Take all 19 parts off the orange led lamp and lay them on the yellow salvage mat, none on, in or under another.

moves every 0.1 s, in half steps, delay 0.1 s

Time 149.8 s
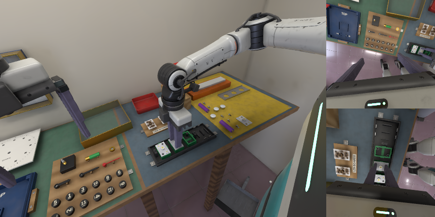C538 R507613338500600500545500411020e573531370 L444561292500600500566500575128e436499218

hold
hold
hold
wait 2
R500480500
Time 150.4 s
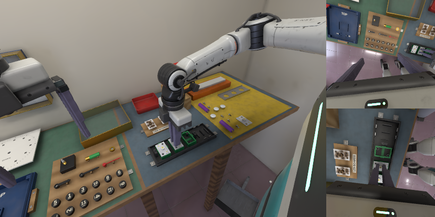C538 R507613338500600500545500411012e573531370 L444561292500600500566500575128e436499218

R503462505
R520460525
R540466546
R557484565
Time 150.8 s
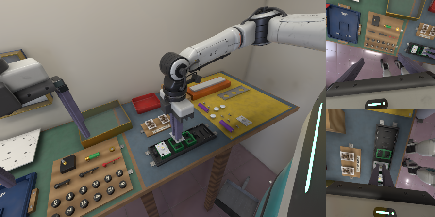C538 R511605343500600500545500411012e580527372 L444561292500600500566500575128e436499218

R566500578
R569508583
R569508583
R569508583
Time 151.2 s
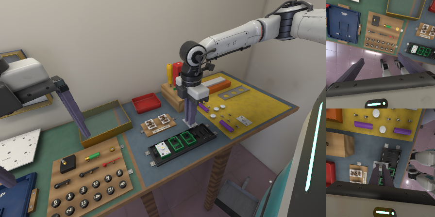C538 R526605361500600500545500411012e600526372 L444561292500600500566500575128e436499218

R571508582
R570508581e565486486
R568508582
R569508583
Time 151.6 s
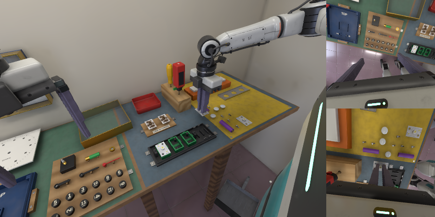C538 R542607379500600500545500411012e615523369 L445561292500600500566500575128e436499218

R568510582
R564508579
R561506572
R545504555
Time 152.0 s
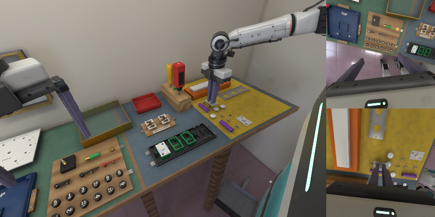C538 R558609397500600499545499411012e623523366 L444561292500600500566500575128e436499218

R528504535
R513502516
hold
hold
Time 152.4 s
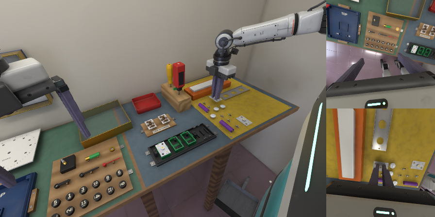C538 R560609401500600500545500411012e624523365 L444561292500600500566500575128e436499218

hold
hold
R500514500
R500530500
R500536500
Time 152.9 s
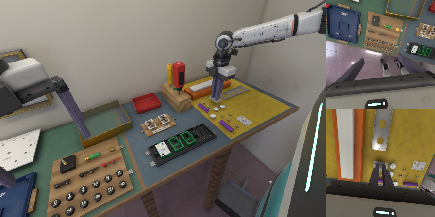C538 R560613401500600500545499411012e623524366 L444561292500600500566500575128e436499218

R500530500501500502516
R499518498
R500506500
hold
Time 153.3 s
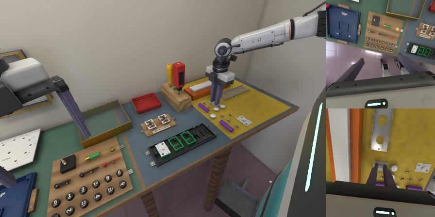C538 R560617401500600500545500411028e623525366 L444561292500600500566500575128e436499218

hold
hold
R500484500
R496466497
R483450482
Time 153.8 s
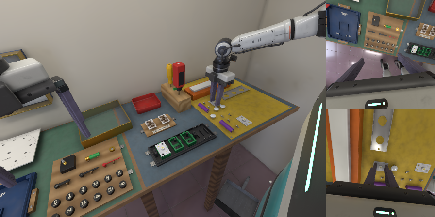C538 R560615401500600500545500411028e623524365 L444561292500600500566500575128e436499218

R466446461
R444464441
R429486427e464496517
R424498420
